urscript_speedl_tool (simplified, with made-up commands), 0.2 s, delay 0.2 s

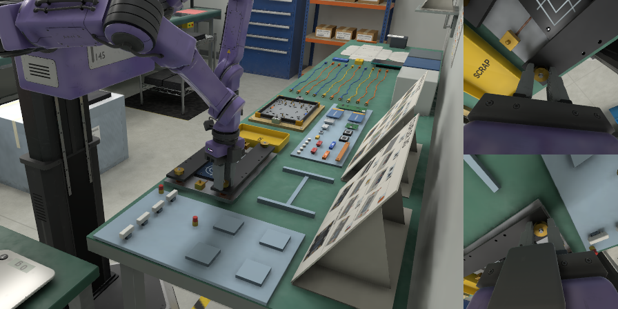R 2 548 961, 0 100 0, -75 0 -67, 25. L 4 548 1283, 0 100 0, -98 0 -20, 26. Base. Camera 597, 2 44 90, 100 -4 0

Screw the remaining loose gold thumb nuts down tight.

right: speedl(in_tool([0.000, 0.000, 0.000, 0.00, 0.00, 0.12]), a=5)
right: rq_move(222)
left: speedl(in_tool([0.000, 0.000, 0.000, 0.00, 0.00, 0.00]), a=5)
left: rq_move(222)
set_base([0.000, 0.000, 0.00])
